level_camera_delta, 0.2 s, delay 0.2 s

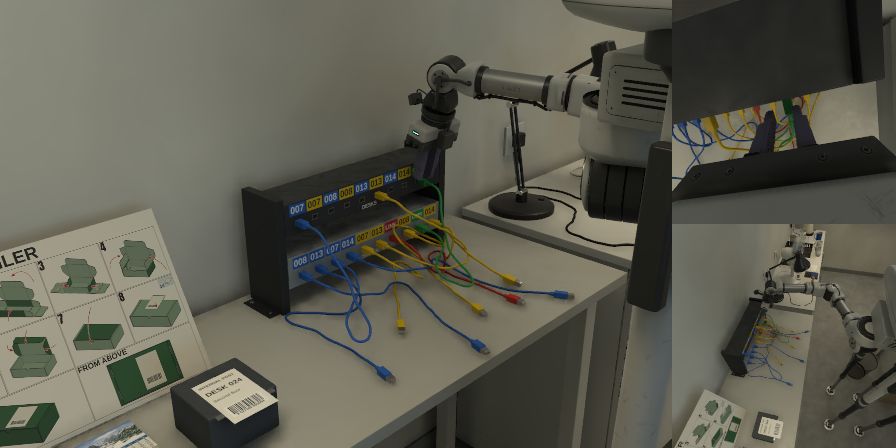R 172 486 1470, -17 96 21, 75 -1 66, 24. Camera 1457, -1 38 93, 100 3 0

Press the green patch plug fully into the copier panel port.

R493503471522500519500
